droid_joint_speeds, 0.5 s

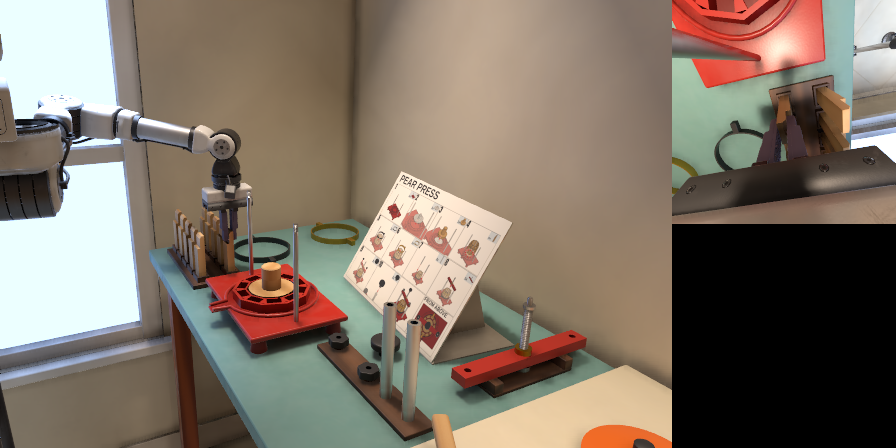R joints -80 101 97 112 82 80 60, 660 188 874, 0 1 -100, -100 2 0, 10. Torso joints 610. Base. Camera 228 -1065 1349, 48 82 -32, 87 -50 2

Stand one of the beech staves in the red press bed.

[0.01, 0.18, -0.37, 0.14, -0.29, 0.24, 0.47, 1.00, 0.000, 0.000, 0.000, 0.000]
